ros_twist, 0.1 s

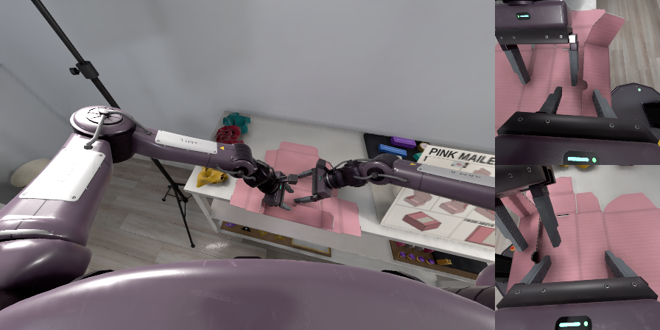R 434 -207 18, 16 63 -76, 97 -25 0, 103. L 378 -155 36, -4 -62 -78, -96 25 -15, 58. Base. Head 0 54. Camera 122 -1 611, 58 0 -81, 0 -100 0

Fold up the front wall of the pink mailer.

right_twist: {linear: {x: 0.000, y: 0.000, z: 0.000}, angular: {x: 0.00, y: 0.00, z: 0.00}}
right_gripper: {position: 0.104}
left_twist: {linear: {x: -0.038, y: 0.012, z: 0.094}, angular: {x: 0.03, y: 0.02, z: -0.01}}
left_gripper: {position: 0.056}
cmd_vel: {linear: {x: 0.000, y: 0.000}, angular: {z: 0.00}}
head: {pan: 0.00, tilt: 0.00}
